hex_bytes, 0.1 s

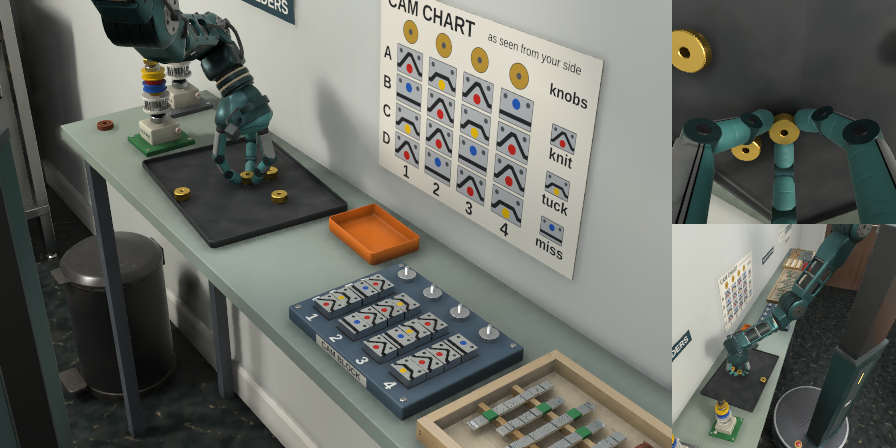R -160 707 1398, 0 100 1, -81 -1 59, 22, tips 0 -19 152, 17 10 153, -17 10 153. Base. Camera 729, -1 50 87, 100 1 0

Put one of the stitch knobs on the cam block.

8038017CB800800800F5F800800800800800800800800800800800800
